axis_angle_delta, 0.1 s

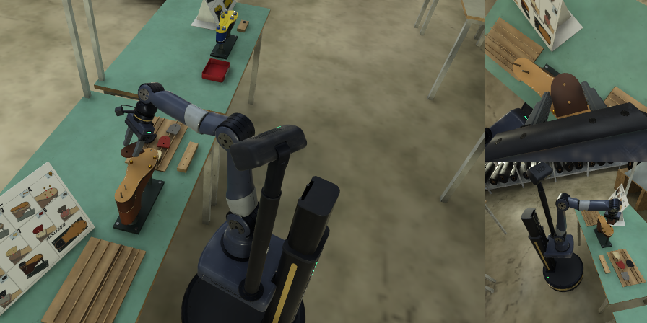R 512 47 260, 17 40 -90, 92 -39 0, 58. Base. Camera -262 831 1318, 28 -64 -72, -88 -48 8

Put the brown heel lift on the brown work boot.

position: -2.2 4.9 0.2; rotation: 0.03 0.00 1.00 16.5; gripper: 5.2
base: 0.0 0.0 0.0
